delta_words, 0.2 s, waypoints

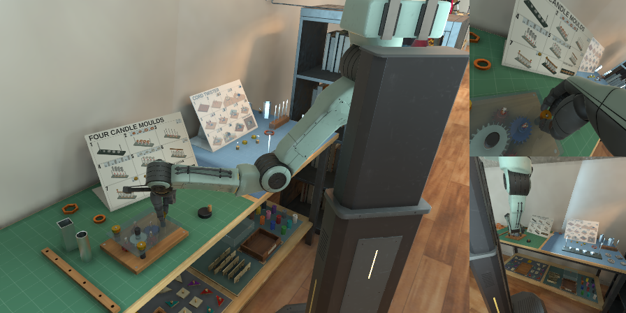R -230 746 956, -1 100 0, -7 0 100, 16, tips 19 39 148, 32 73 150, 8 75 150, -14 52 67. Base. Camera 821, 1 47 88, 100 -3 0

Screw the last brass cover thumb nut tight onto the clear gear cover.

R left 1 up 1 near 1 cw 10 tipright 1 close 14t505529489i497486495m499484493r500499500 B500500500
